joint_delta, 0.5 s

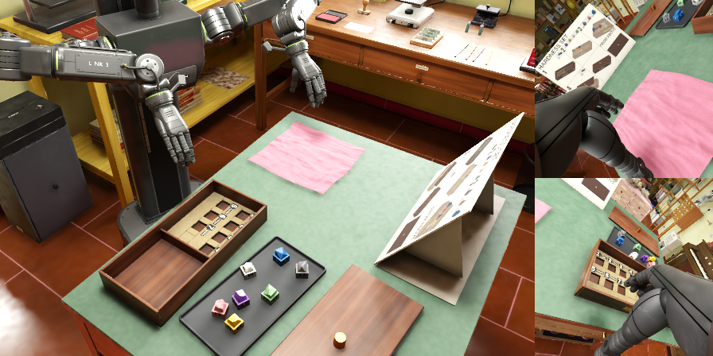R joints 129 45 -118 125 75 -68 83, 477 -133 960, 0 0 -100, 100 0 0, 81, tips 13 -10 103, 18 89 104, 3 90 105, -11 90 102, -24 88 86. L joints 138 70 -125 128 78 -69 60, 461 259 970, 0 0 -100, -100 0 0, 81, tips 13 10 103, 18 -89 104, 3 -90 105, -11 -90 102, -24 -88 86. Torso joints 595. Base. Camera 1336 -481 1630, -63 44 -64, 58 82 0

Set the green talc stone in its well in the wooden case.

L500500500500500500500500 B580369586
